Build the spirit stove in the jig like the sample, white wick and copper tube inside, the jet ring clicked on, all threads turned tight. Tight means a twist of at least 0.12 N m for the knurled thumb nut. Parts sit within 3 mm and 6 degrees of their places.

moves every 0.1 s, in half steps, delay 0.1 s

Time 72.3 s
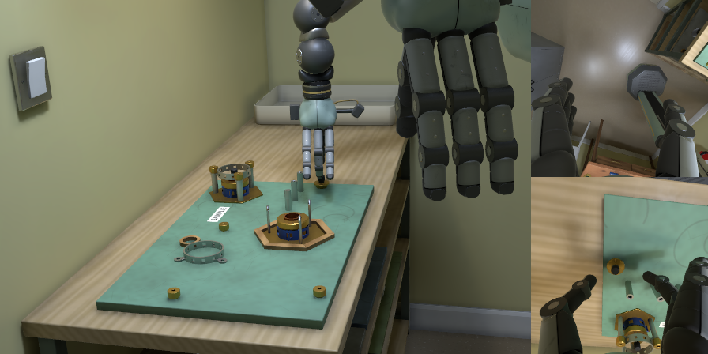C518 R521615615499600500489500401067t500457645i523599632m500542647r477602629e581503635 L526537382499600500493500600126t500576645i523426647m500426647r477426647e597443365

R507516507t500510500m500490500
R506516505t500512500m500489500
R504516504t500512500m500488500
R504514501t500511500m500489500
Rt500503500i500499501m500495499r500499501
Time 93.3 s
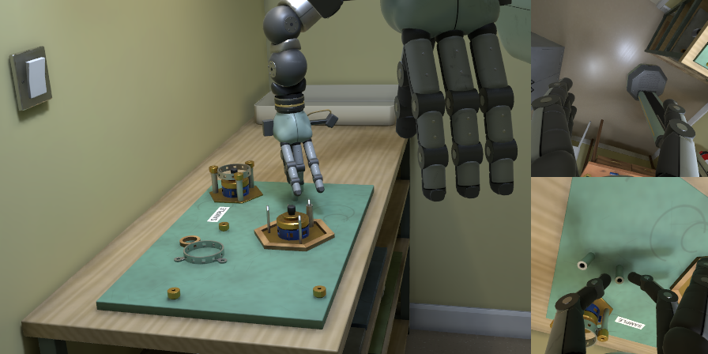C518 R507617599500600500524500403022t500479645i523602629m500519647r477603629e561504630 L526537382499600500493500600126t500576645i523426647m500426647r477426647e598443365

Rt500505500m500494500
Rt500505500m500494500
Rt500505500m500494500
Rt500505500m500494499
Rt500501499m500496498r500499501
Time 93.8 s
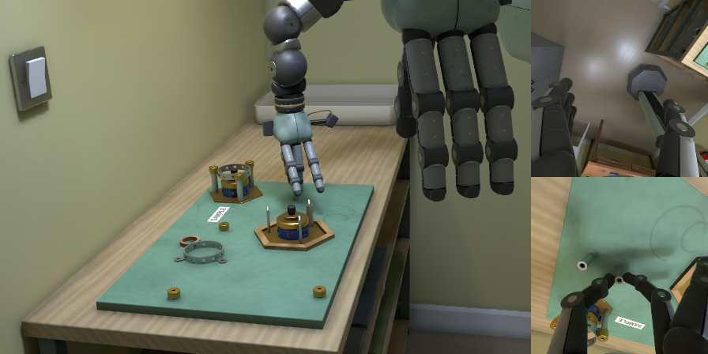C518 R507617599500600500524500403009t500485645i523602629m500512648r477603629e561504630 L526537382499600500493500600126t500576645i523426647m500426647r477426647e598443365

Rt500504498i500497502m500491496r500496504
Rt500505498i500494505r500494505
R503496500t500506498i500494505m500491497r500494505
R501484499i500494505m500491497r500494505
R501466496500502500500i500494505r500494505
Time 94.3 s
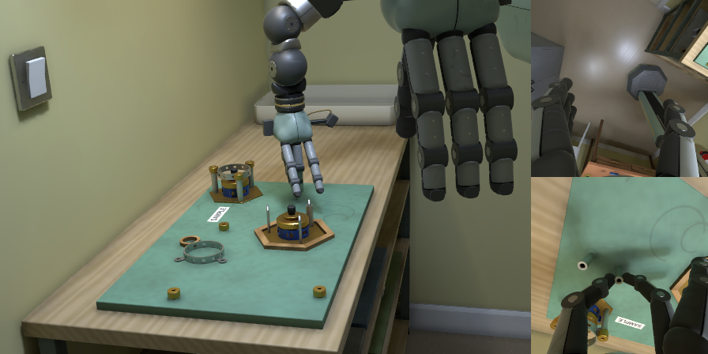C518 R507615599500600500524500403008t500485645i523596634m500511647r477597634e561504630 L526537382499600500493500600126t500576645i523426647m500426647r477426647e598443365

R496450483500508500500i500493505r500494505e499484501
R489440464500516500500e486482495
R482444439500522500500e462482488
R477454421501528499500i500497502m500491496e443486476
R471464412501532499500i500496502e430490467
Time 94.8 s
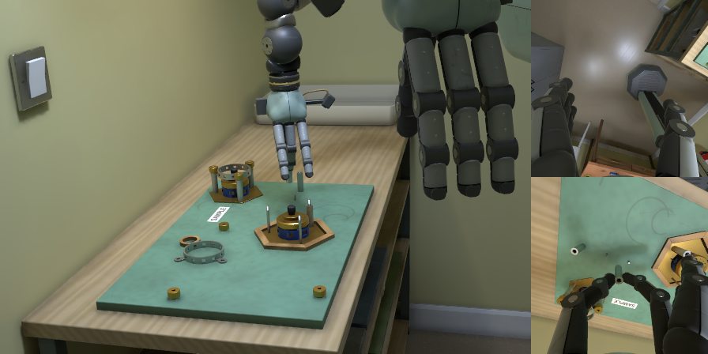C518 R503602587500600500508500400008t500485645i523589639m500511647r477591639e556500628 L526537382499600500493500600126t500576645i523426647m500426647r477426647e598443365

R471472410500534500500e430488462
R473480409500532500500
R473484409500532500500i500497502
R475496416500526500500
R479506428499520501500
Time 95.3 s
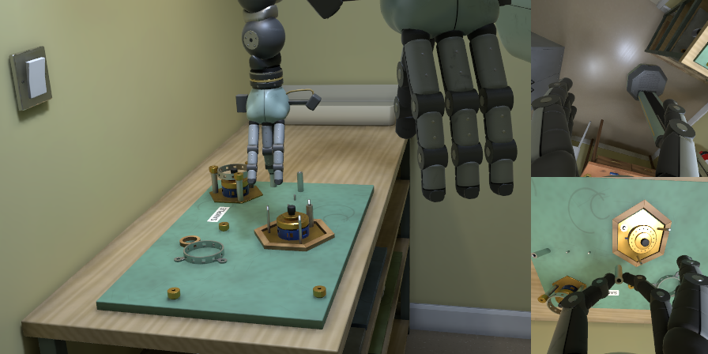C518 R496597565500600500481500402008t500485645i523585642m500511647r477591639e540498619 L526537382499600500493500600126t500576645i523426647m500426647r477426647e598443364

R486516453499514501500
R496522480500508500500i500500499
R500514494
hold
Ri500499500
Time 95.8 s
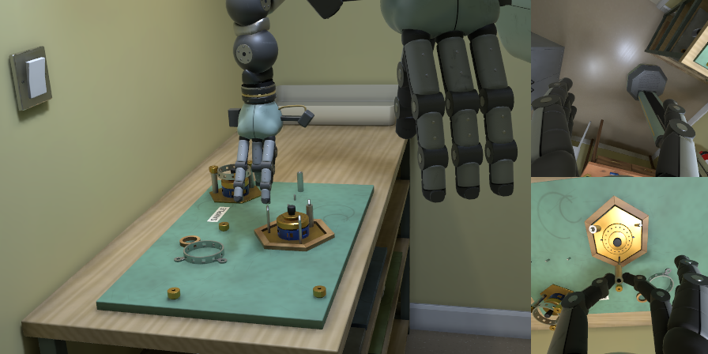C518 R493601556500600500472500404008t500485645i523583642m500511647r477591639e531500611 L526537382499600500493500600126t500576645i523426647m500426647r477426647e598443364

hold
hold
hold
R500500500497500500500
R501500499
R501502499497500500500
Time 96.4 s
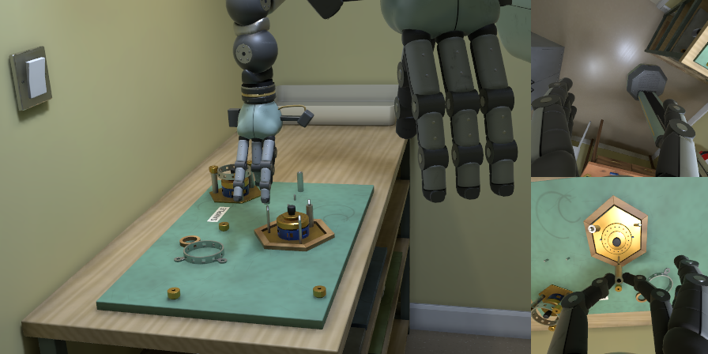C518 R493601556500600499472499404008t500485645i523582642m500511647r477591639e532500611 L526537382499600500493500600126t500576645i523426647m500426647r477426647e598443364

R501502499
R501504501
R501506501
R503508500
R503508500
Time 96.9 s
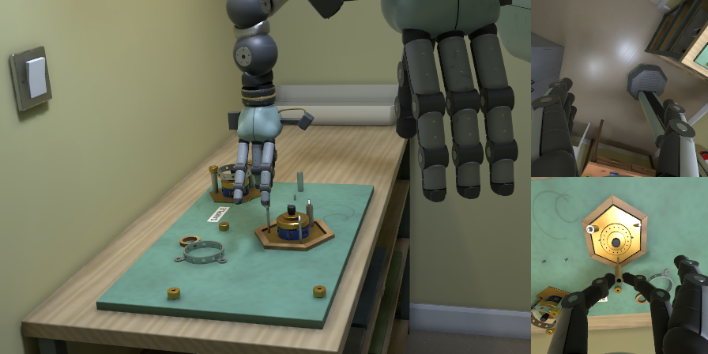C518 R493603556500600498472498404008t500485645i523582642m500511647r477591639e532501611 L526537382499600500493500600126t500576645i523426647m500426647r477426647e598443364

R501506501
hold
hold
hold
hold
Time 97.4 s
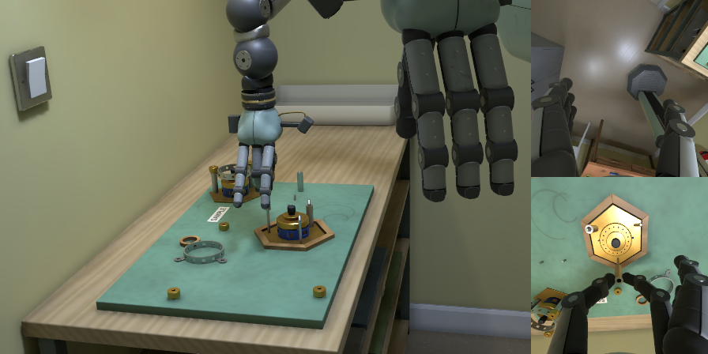C518 R493604556500600498472498404008t500485645i523582642m500511647r477591639e532502611 L526537382499600500493500600126t500576645i523426647m500426647r477426647e598443364

hold
R504498501
hold
hold
hold
R503520500
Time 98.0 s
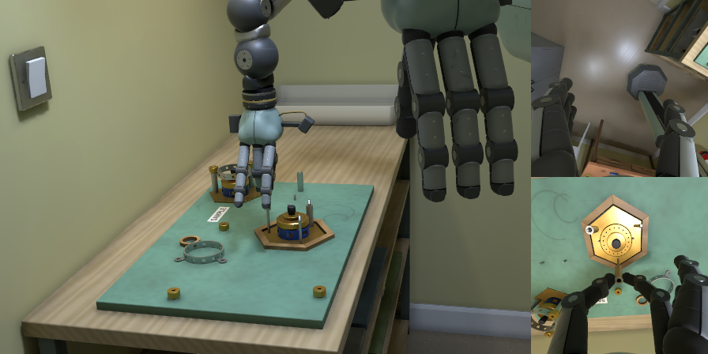C518 R493604556500600498472498404008t500485645i523582642m500511647r477591639e532502611 L526537382499600500493500600126t500576645i523426647m500426647r477426647e598443364

R501542501
R501550501e488518487
R503546503
R503530500
R503514500
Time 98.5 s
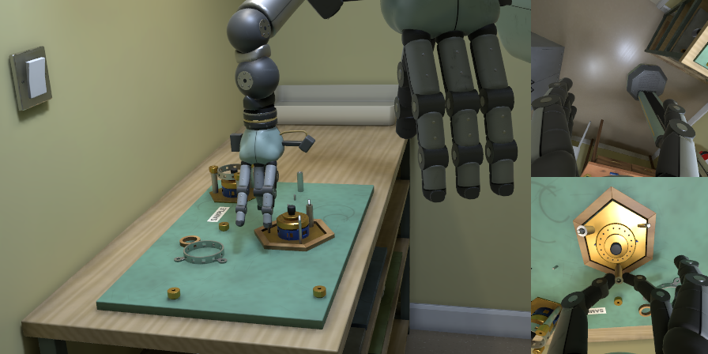C518 R493614556501600498472498404008t500485645i523582642m500511647r477591639e530506609 L526537382499600500493500600126t500576645i523426647m500426647r477426647e598443364

hold
hold
R501498501
hold
Rt500504499m500494498
R501500501t500501499m500498499
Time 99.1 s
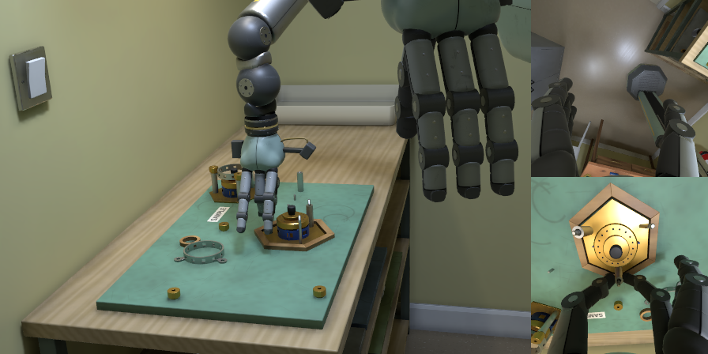C518 R493616556501600498472498404008t500485645i523582642m500511647r477591639e530507609 L526537382499600500493500600126t500576645i523426647m500426647r477426647e598443364

Rt500499500m500501500
hold
R503500500t500499500m500501500
Rt500499500
Rt500496500m500503500
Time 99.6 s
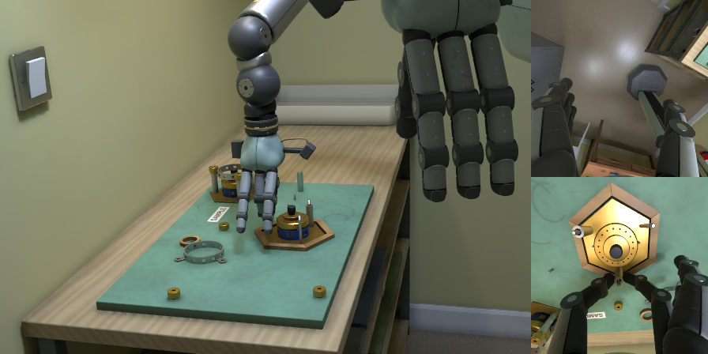C518 R493616556500600498472498404011t500484645i523582642m500513647r477591639e530507609 L526537382499600500493500600126t500576645i523426647m500426647r477426647e598443364

Rt500493500i500507497m500507500r500504497
Rt500494500i500511494r500507495
Rt500497500i500513492
Ri500513491r500506495
Ri500510492
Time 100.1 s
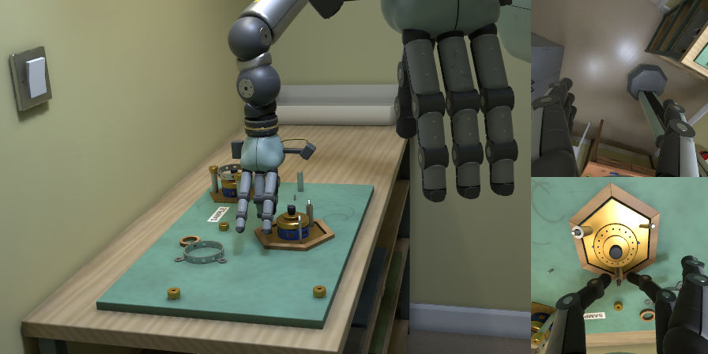C518 R493616556500600498472498404023t500478645i523591638m500519647r477596635e530507609 L526537382499600500493500600126t500576645i523426647m500426647r477426647e598443364

Ri500507494r500504497
Rr500506494
Ri500502498r500504497
Rt500501500r500504497
Ri500502498
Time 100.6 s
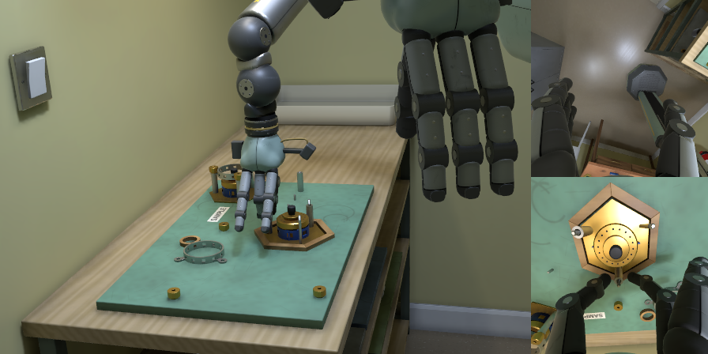C518 R493616556500600498472498404024t500478645i523598633m500520647r477601631e530507609 L526537382499600500493500600126t500576645i523426647m500426647r477426647e598443364

R501496501t500499500m500501500
R501482501t500498500m500502500
R503464503i500505495
R506454514500502500500r500502498
R513454530500506500500
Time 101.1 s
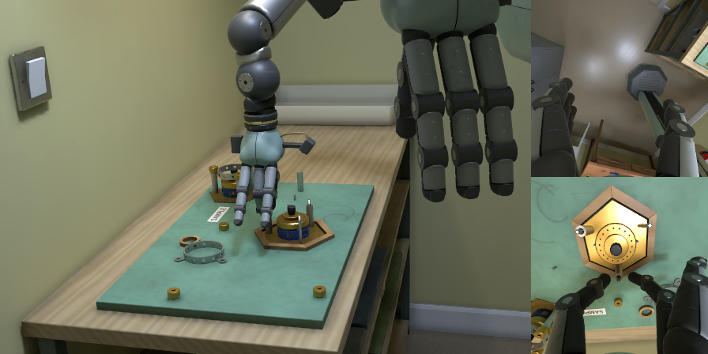C518 R493612556500600498472498404026t500477645i523597634m500521647r477601631e531505610 L526537382499600500493500600126t500576645i523426647m500426647r477426647e598443364

R520462558501510499500
R529474582501514499500
R533486596500516500500
R534494600501518501500
R534498600503520500500
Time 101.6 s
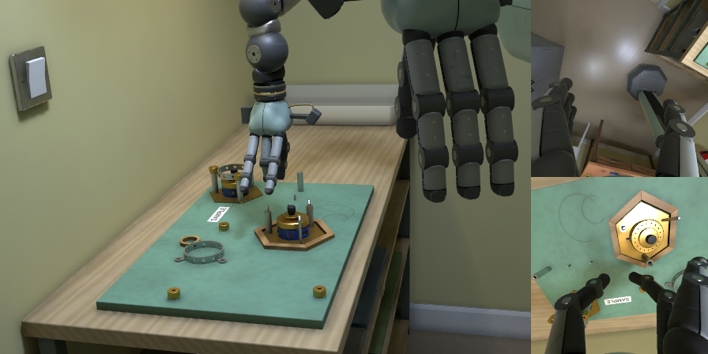C518 R499604576500600498461498408027t500477645i523598634m500521647r477601631e550502625 L526537382499600500493500600126t500576645i523426647m500426647r477426647e598443364

R534498600503520500500
R533500599501518499500
R533504596500518500500
R531512589501516501500
R530520580503512500500
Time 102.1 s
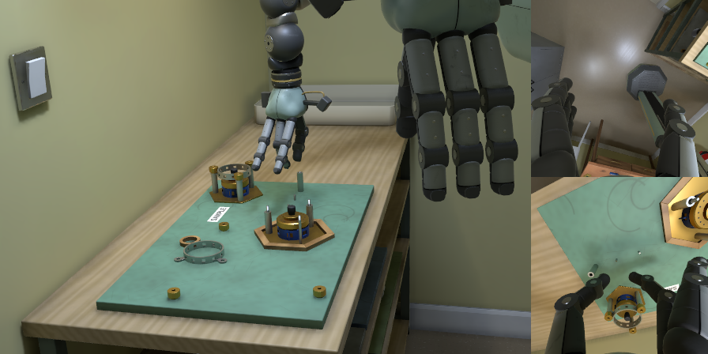C518 R507604600500600499447499415027t500477645i523598634m500521647r477601631e566502632 L526537382499600500493500600126t500576645i523426647m500426647r477426647e598443365

R520526553503508500500
R508526524
R505516507500502500500
hold
hold
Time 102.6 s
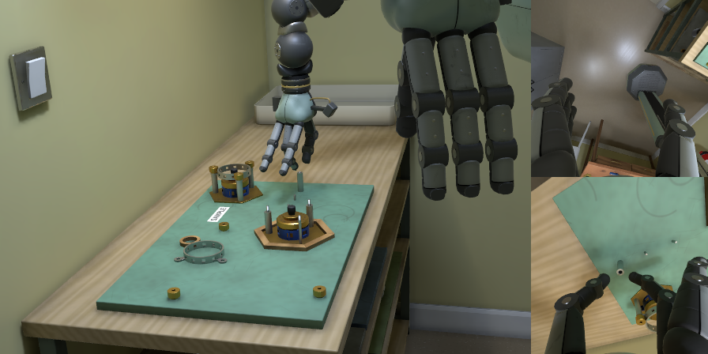C518 R511610612500600500441500419027t500477645i523598634m500521647r477601631e572503633 L526537382499600500493500600126t500576645i523426647m500426647r477426647e598443365

hold
hold
R500498500
R499504499
R499516499
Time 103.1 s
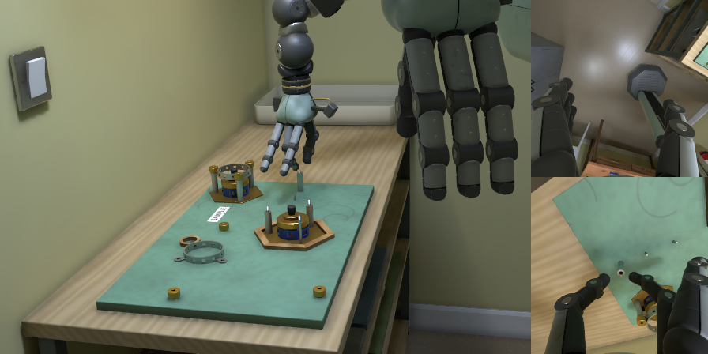C518 R511610612500600500441500419027t500477645i523598634m500521647r477601631e572503633 L526537382499600500493500600126t500576645i523426647m500426647r477426647e598443365

R499524499
R499524499
R501518499
hold
hold
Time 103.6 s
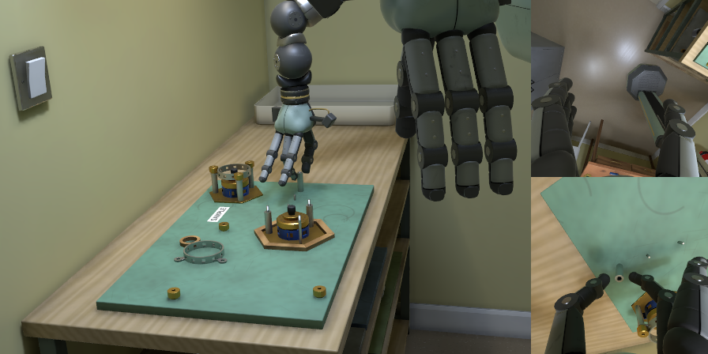C518 R510616612501600500441500419027t500477645i523598634m500521647r477601631e569504632 L526537382499600500493500600126t500576645i523426647m500426647r477426647e598443365

hold
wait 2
R501498499
R500498497
hold
hold
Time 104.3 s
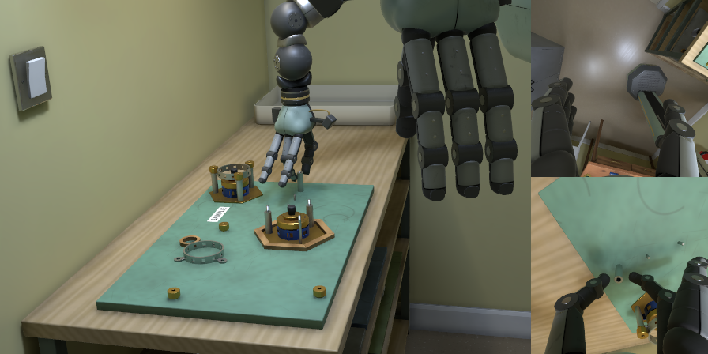C518 R510616612500600500441500419027t500477645i523598634m500521647r477601631e569504632 L526537382499600500493500600126t500576645i523426647m500426647r477426647e598443365

hold
R503500500t500504500m500495500r500502498
R504502501t500506500m500493500
hold
Rt500506500m500493499
Rt500506500m500493499
Rt500505500m500494500
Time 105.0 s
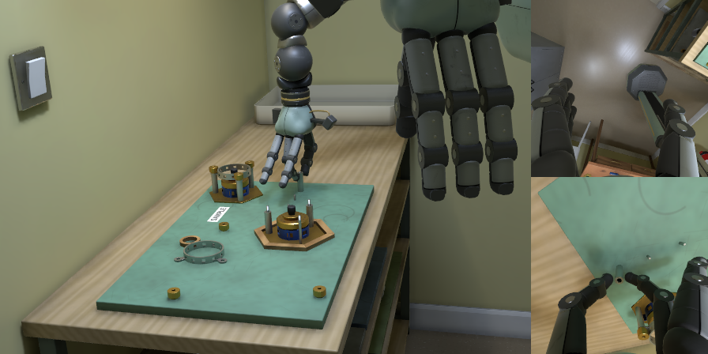C518 R510617612500600500441500419015t500482645i523598634m500515647r477600631e569504632 L526537382499600500493500600126t500576645i523426647m500426647r477426647e598443365

Rt500505500m500495500
Rt500503499m500496498r500502498
Rt500505497i500502498m500491495r500499501
Ri500499501r500496503
Rt500507497i500497503m500490496r500494504
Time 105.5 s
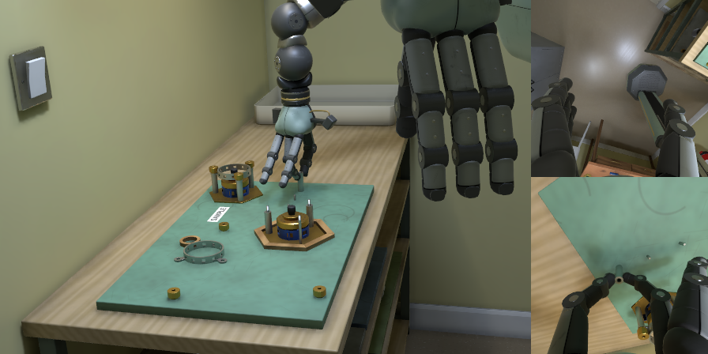C518 R510617612500600500441500419008t500485645i523597634m500511647r477600632e569504632 L526537382499600500493500600126t500576645i523426647m500426647r477426647e598443365

R503496500t500507498i500497503r500494504
R503482500i500497502r500493505
R501464496i500497502r500493504
R502448480501506501500r500493504
R500442460501512501500r500494504
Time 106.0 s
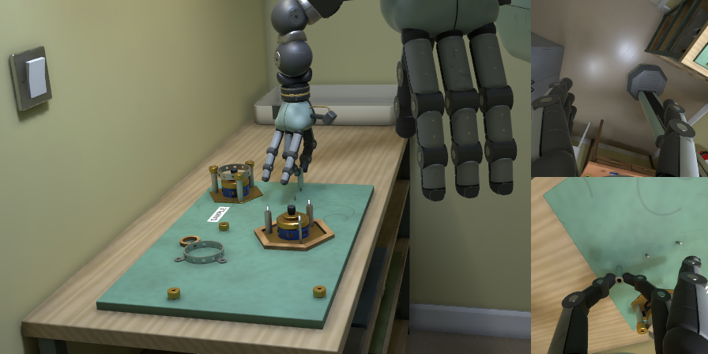C518 R510613612500600500441500419007t500486645i523591639m500511647r477591638e571503633 L526537382499600500493500600126t500576645i523426647m500426647r477426647e598443365

R497448434500518500500r500495503
R495462412500522500500e460490491
R494474401500526500500e445488486
R495478397500530500500e435490480
R498482397500532500500
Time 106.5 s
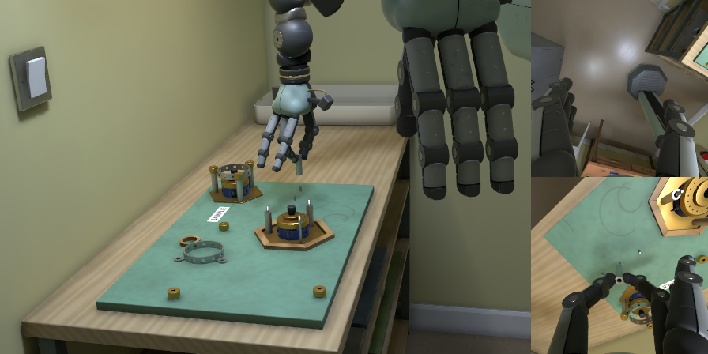C518 R509601593499600500428500431007t500486645i523588640m500511647r477583643e565501631 L526537382499600500493500600126t500576645i523426647m500426647r477426647e597442364

R498484400500532500500
R497486398499534499500
R497486398499534499500
R495488397500532500500e416492447
R494490398499528501500
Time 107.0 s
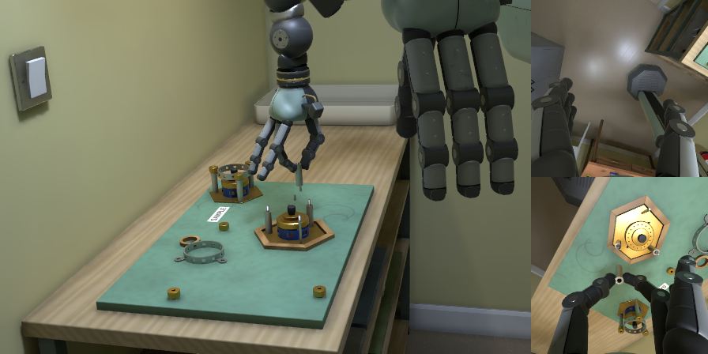C518 R508597566500600500410500456007t500486645i523588640m500511647r477583643e546500622 L526537382499600500493500600126t500576645i523426647m500426647r477426647e598443365

R496500405499522501500
R499510416500518500500
R500520446500514500500
R501524474
R502516494497502500500
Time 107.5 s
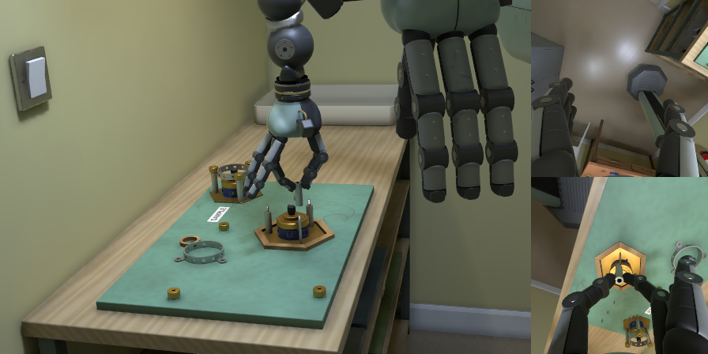C518 R507599542500600501403500474007t500486645i523588640m500511647r477583643e528501607 L526537381499600500493500600126t500576645i523426647m500426647r477426647e598443365

hold
hold
hold
hold
hold
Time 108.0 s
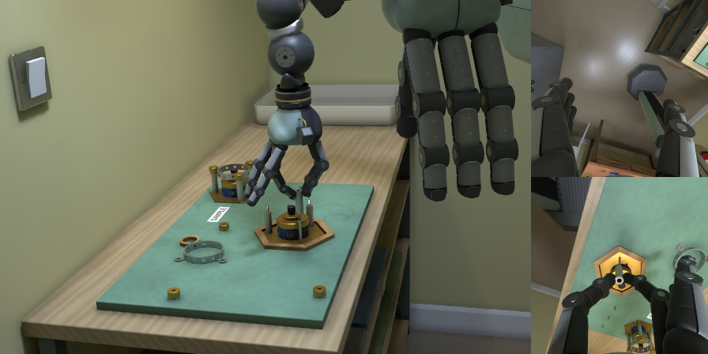C518 R507601542500600500403500475007t500486645i523588640m500511647r477583643e527503607 L526537382499600500493500600126t500576645i523426647m500426647r477426647e598443365

hold
R503500503501502501500
hold
R501498501500500500500
hold
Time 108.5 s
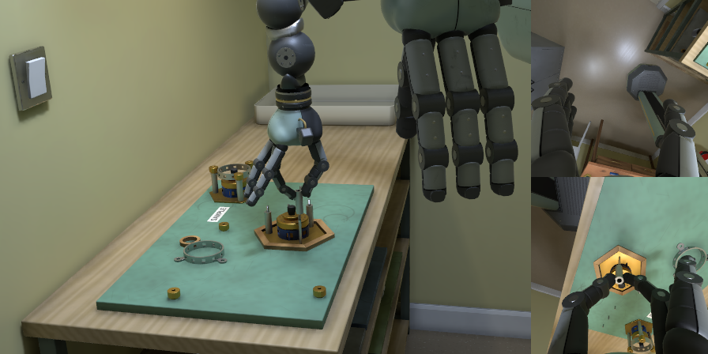C518 R507601542499600500403500476007t500486645i523588640m500511647r477583643e527503606 L526537382499600500493500600126t500576645i523426647m500426647r477426647e598443365

hold
R501502501
R503506503499500501500
R503506503
R503506503
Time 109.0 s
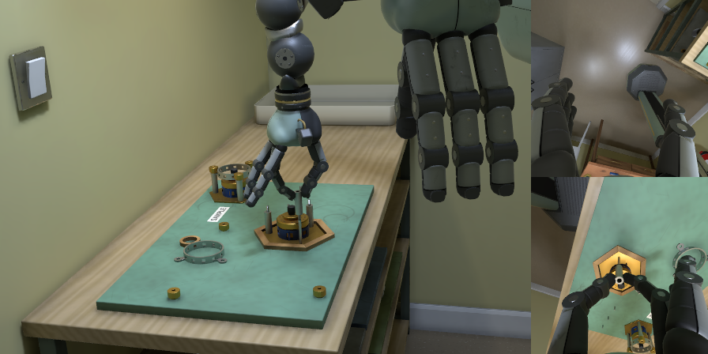C518 R507602542499600500403499476007t500486645i523588640m500511647r477583643e527503607 L526537382499600500493500600126t500576645i523426647m500426647r477426647e598443365

R501508501
R503510500
hold
hold
hold
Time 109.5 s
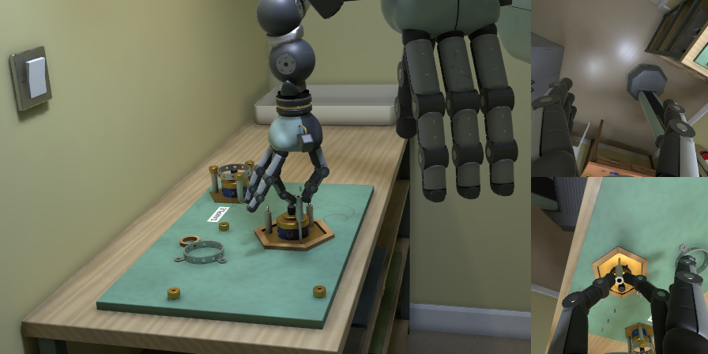C518 R507604542499600500403499476007t500486645i523588640m500511647r477583643e527504607 L526537382499600500493500600126t500576645i523426647m500426647r477426647e598443365

R501520501
R501542501e494516492
R503552503
R501548501
R503530503
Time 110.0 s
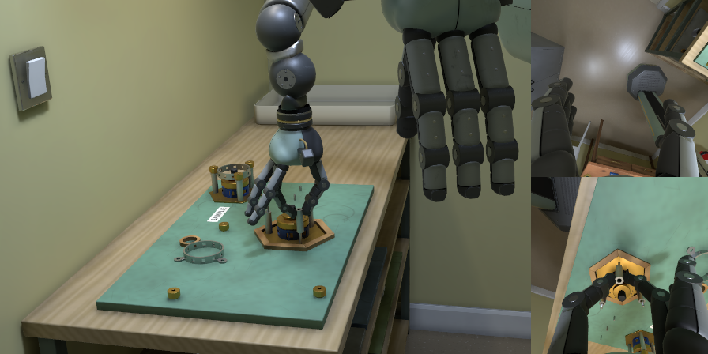C518 R507611542499600500403499476007t500486645i523588640m500511647r477583643e527507605 L526537382499600500493500600126t500576645i523426647m500426647r477426647e598443365

R503512503500500503500
hold
hold
R501500501
hold
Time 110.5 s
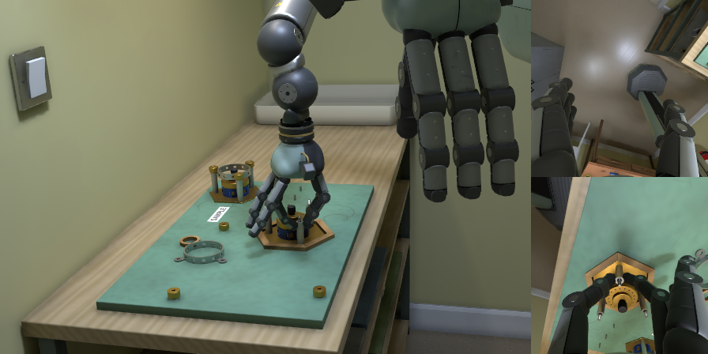C518 R507616542498600500403498476007t500486645i523588640m500511647r477583643e527510605 L526537382499600500493500600126t500576645i523426647m500426647r477426647e598443365

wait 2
Rt500503499i500502499m500495498
R501500501t500501500i500501500m500499500
Rt500499500m500501500
R501502501t500499500
Rt500499500m500501500
Rt500498500m500501500
Rt500494500m500505500r500501499
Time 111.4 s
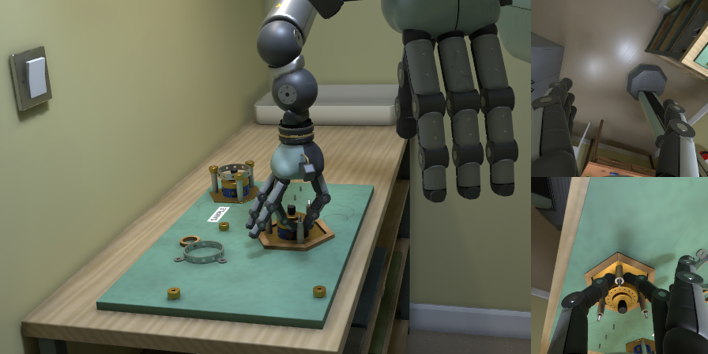C518 R507616542498600500403498476011t500485645i523588641m500513647r477583643e527510605 L526537382499600500493500600126t500576645i523426647m500426647r477426647e598443365

Rt500493499i500507495m500506499r500510494
Rt500495500i500509493r500513492
Ri500507495m500503500r500513492
Ri500511492r500511492
Ri500510492r500508494
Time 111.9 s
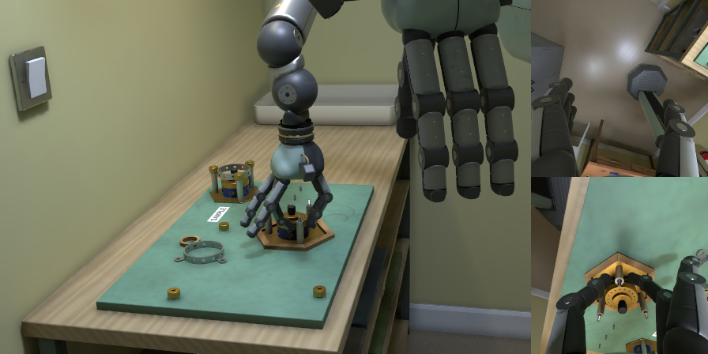C518 R507616542498600500403498476022t500479645i523592638m500519646r477594636e527510605 L526537382499600500493500600126t500576645i523426647m500426647r477426647e598443365

Ri500507494
Ri500505496
Rr500501499
Rr500502498
hold
R501488501t500497500m500503500
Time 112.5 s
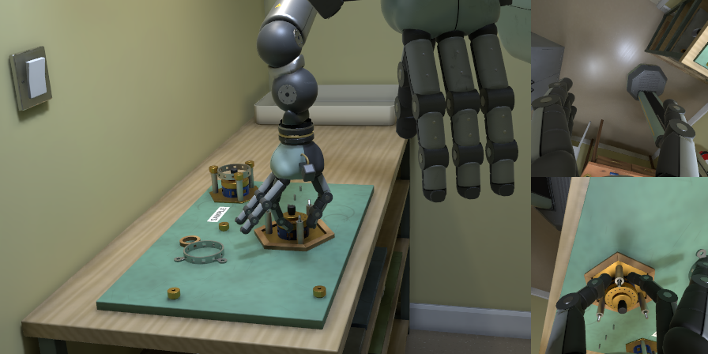C518 R507616542498600500403498476023t500479645i523602630m500519647r477601631e527510605 L526537382499600500493500600126t500576645i523426647m500426647r477426647e598443365

R501472501t500494500m500506500
R497460500500498500500t500491500m500510500
R490454499500494500500t500489500m500511500
R467460495500488500500t500488500m500512500
R437476492501480499500t500487500m500512500e474476472
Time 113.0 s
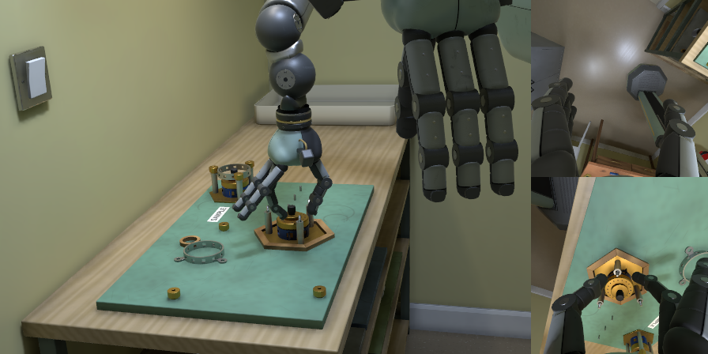C518 R506609542498600500404498474039t500471645i523602630m500528647r477601631e527507606 L526537382499600500493500600126t500576645i523426647m500426647r477426647e598443365

R414494491501470499500t500487500m500512500
R404504490500462500500t500487500m500513500
R404512490500460500500t500487500m500513500
R404518490500458500500t500490499
R412526491500462500500e464508436
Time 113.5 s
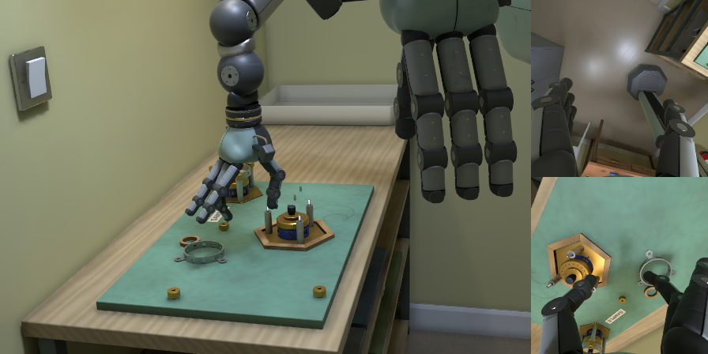C518 R483607539499600500415499447073t500454646i523602630m500545647r477601631e519504596 L526537382499600500493500600126t500576645i523426647m500426647r477426647e598443365

R419534492500468500500e465514431
R439536497501476501500e477520445
R469534499500486503500e485516463
R489524501500494503500e495514482
Re500510494
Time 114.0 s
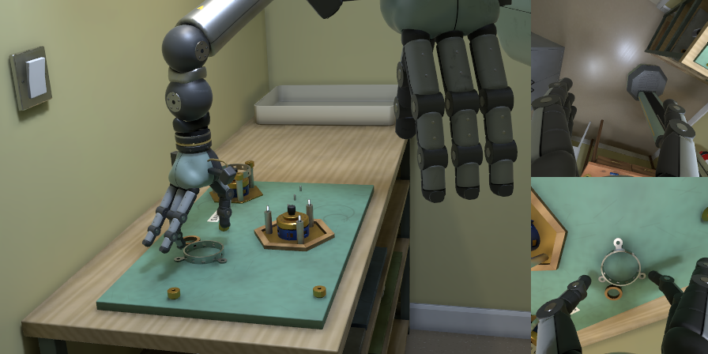C518 R464616537500600500432500427085t500448645i523602630m500550647r477601631e512507581 L526537381499600500493500600126t500576645i523426647m500426647r477426647e598443365

hold
hold
R501500501500500500500
hold
hold
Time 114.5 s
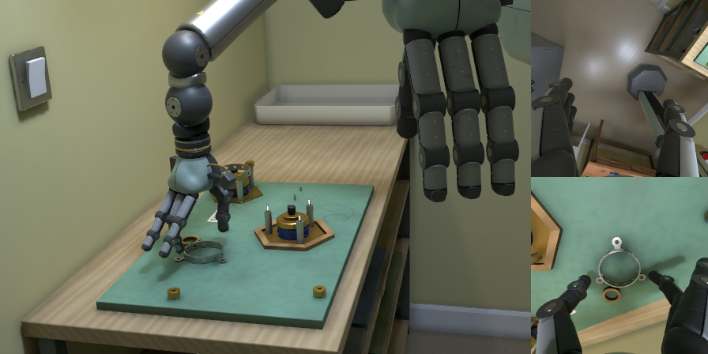C518 R464618537500600500432500426085t500448645i523602630m500550647r477601631e512508580 L526537382499600500493500600126t500576645i523426647m500426647r477426647e598443365

R504508501
R506518500500498500500
R506522500
R503518500
R503512500
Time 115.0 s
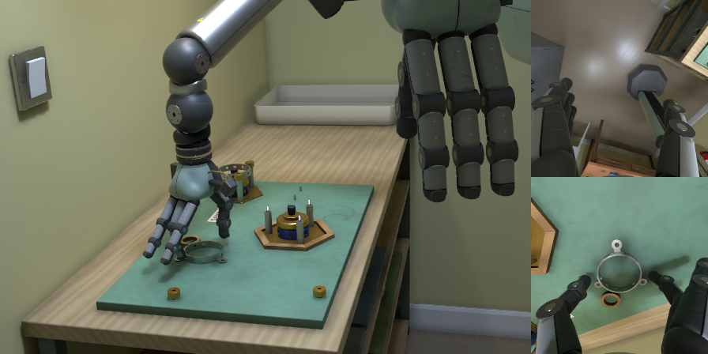C518 R464622537500600501433500426085t500448645i523602630m500550647r477601631e511511579 L526537382499600500493500600126t500576645i523426647m500426647r477426647e598443365

hold
R501498501
hold
Rt500505500m500499499r500502498
R501500501t500508500m500496499
R501502501t500511500m500492499
Rt500510500m500490500r500502498
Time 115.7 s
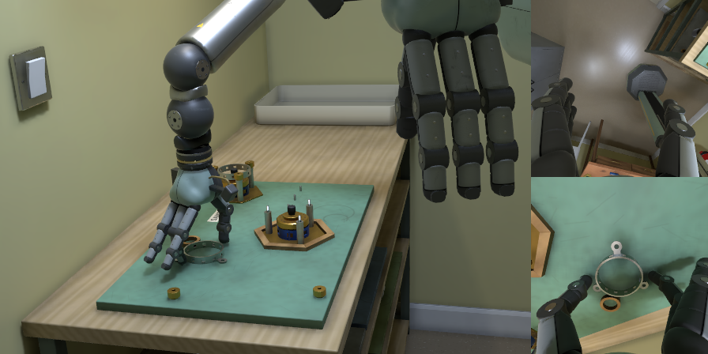C518 R464623537500600501433500426080t500451645i523602630m500549646r477601631e511512579 L526537382499600500493500600126t500576645i523426647m500426647r477426647e598443365

Rm500489500
Rt500494500m500498500
Rt500498500i500499501m500493500r500501499
Rt500503500i500496504m500487499r500498502
Rt500508500i500494505m500484498r500495504
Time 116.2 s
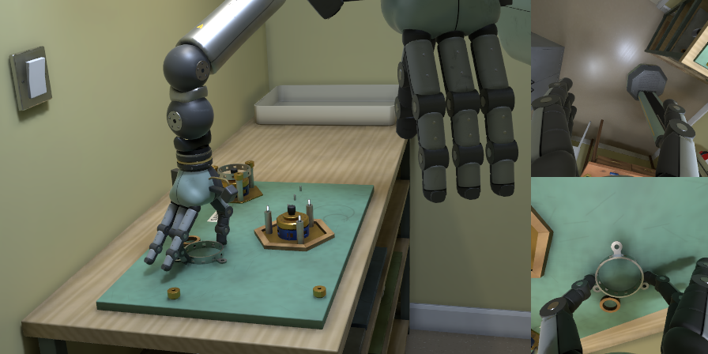C518 R464623537500600501433500426070t500454645i523602629m500542646r477600632e511512579 L526537382499600500493500600126t500576645i523426647m500426647r477426647e598443365

Ri500493506r500493505
R503496503t500514499i500494505m500483498r500493505
R503480503500502500500i500494505r500493505
R509458505499506501500i500494505r500493504
R532440512499516501500m500482497r500493504e512464540
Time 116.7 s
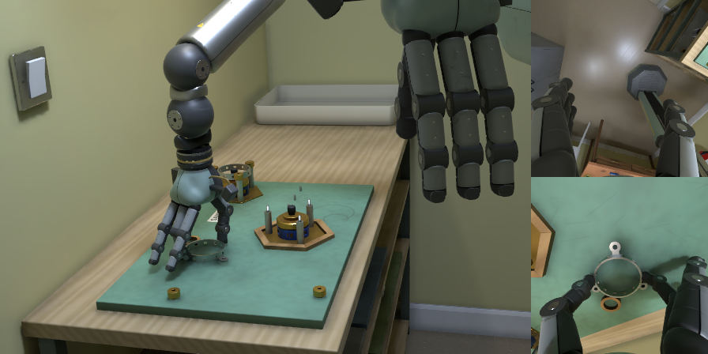C518 R464622537500600501433500426066t500455645i523594636m500539646r477592638e511511579 L526537382499600500493500600126t500576645i523426647m500426647r477426647e598443365

R558432522500528500500
R578440532500536500500t500512499i500499501r500494503
R592456539499540499500
R597468541499542499500r500495503
R599476540500540497500r500496502e549494565
